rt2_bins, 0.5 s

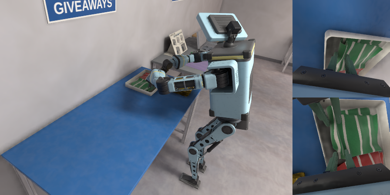R 588 -56 849, 33 29 -90, 94 1 35, 23. L 585 48 846, 33 -26 -91, 94 1 34, 22. Base. Camera -57 1329 1694, 39 -74 -56, -86 -51 8

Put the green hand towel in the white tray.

0 120 127 135 127 141 128 195 121 128 135 127 141 128 196 128 128 128
